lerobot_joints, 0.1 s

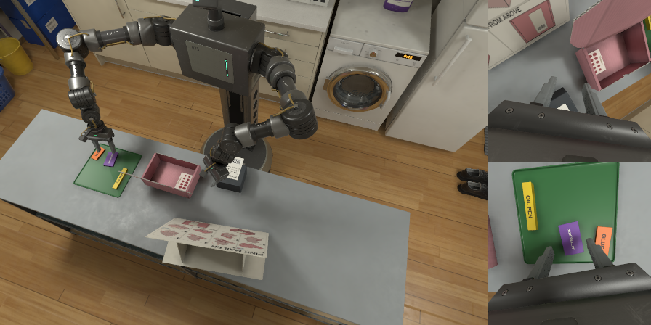R joints 102 50 -120 99 -52 -5 -59, 583 -368 80, 30 9 -95, 29 -96 0, 63. L joints 112 37 -120 112 -46 2 -45, 550 182 164, 24 -32 -92, -53 -84 15, 50. Torso joints 765. Base. Camera 949 548 1261, -42 -21 -88, -41 91 -2
{"right_j1.pos": 101.7, "right_j2.pos": 50.1, "right_j3.pos": -120.5, "right_j4.pos": 99.0, "right_j5.pos": -52.0, "right_j6.pos": -5.2, "right_j7.pos": -59.0, "right_grip.pos": 57, "left_j1.pos": 112.0, "left_j2.pos": 36.5, "left_j3.pos": -120.2, "left_j4.pos": 112.2, "left_j5.pos": -46.1, "left_j6.pos": 1.6, "left_j7.pos": -45.2, "left_grip.pos": 46, "t1.pos": 765.4, "forward.pos": 0.0, "left.pos": 0.0, "turn_left.pos": 0.0}

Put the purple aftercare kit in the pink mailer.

{"right_j1.pos": 99.7, "right_j2.pos": 49.4, "right_j3.pos": -120.6, "right_j4.pos": 97.4, "right_j5.pos": -50.5, "right_j6.pos": -5.7, "right_j7.pos": -60.0, "right_grip.pos": 57, "left_j1.pos": 112.0, "left_j2.pos": 36.5, "left_j3.pos": -120.2, "left_j4.pos": 112.1, "left_j5.pos": -46.1, "left_j6.pos": 1.7, "left_j7.pos": -45.3, "left_grip.pos": 46, "t1.pos": 765.3, "forward.pos": 0.1, "left.pos": 0.0, "turn_left.pos": 0.0}
